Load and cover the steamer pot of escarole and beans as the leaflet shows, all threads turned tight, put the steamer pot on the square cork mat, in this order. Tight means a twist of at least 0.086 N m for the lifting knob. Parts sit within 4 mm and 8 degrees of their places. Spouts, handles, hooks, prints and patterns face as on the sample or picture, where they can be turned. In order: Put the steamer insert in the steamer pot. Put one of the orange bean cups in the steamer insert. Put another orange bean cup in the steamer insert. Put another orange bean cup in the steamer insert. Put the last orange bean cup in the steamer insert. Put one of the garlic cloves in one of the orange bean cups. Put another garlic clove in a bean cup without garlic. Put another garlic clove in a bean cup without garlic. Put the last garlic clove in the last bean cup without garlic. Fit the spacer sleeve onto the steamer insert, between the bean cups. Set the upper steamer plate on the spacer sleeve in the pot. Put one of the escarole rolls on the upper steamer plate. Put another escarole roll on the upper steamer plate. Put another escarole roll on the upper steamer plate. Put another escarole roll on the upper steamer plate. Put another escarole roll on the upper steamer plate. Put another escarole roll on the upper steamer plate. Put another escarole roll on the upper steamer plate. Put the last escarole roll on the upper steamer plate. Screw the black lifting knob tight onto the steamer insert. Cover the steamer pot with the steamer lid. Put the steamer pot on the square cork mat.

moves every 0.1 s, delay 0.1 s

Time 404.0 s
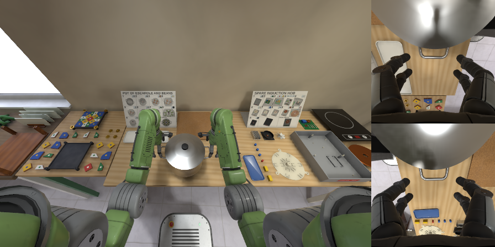C550 R538664342500600500501500600093t519445647i518554647m482554647r482446647e546623268 L461665343500600499499499400093t519555647i518446647m482445646r482555647e453622269 E500549

R500502499
hold
hold
hold
hold
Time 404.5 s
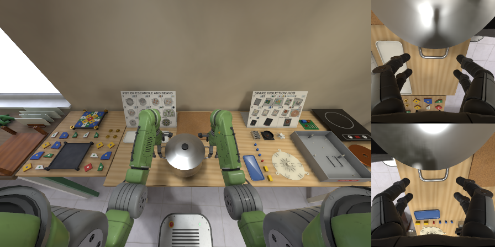C550 R538665342500600500501500600093t519445647i518554647m482554647r482446647e546623268 L461665343500600499499499400093t519555647i518446647m482445646r482555647e453622269 E500549

hold
R499499498
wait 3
R500506500 L499506499
R499513500 L499513499501500500500
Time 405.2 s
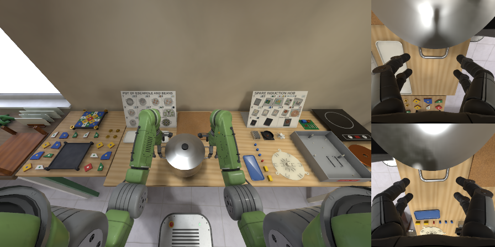C550 R538665341500600500501500600093t519445647i518554647m482555647r482446647e546624268 L461665343500600500499500400093t519555647i518446647m482445646r482555647e453623269 E500549

R499522500e500509498 L499521499e500506498
R498527500 L499526499
R499525500 L499526499
R500521499 L499521499
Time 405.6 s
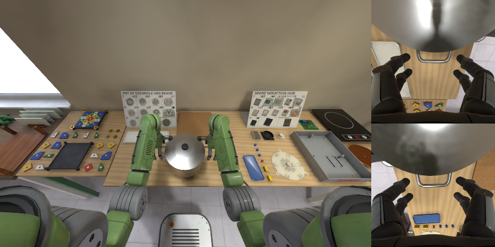C550 R537676342500600500501500600093t519445647i518554647m482555647r482446647e546629267 L460676343500600500499500400093t519555647i518446647m482445646r482555647e453627267 E500549

R500517499 L500516499
R500512499 L500512499
R500506499 L500507499
hold
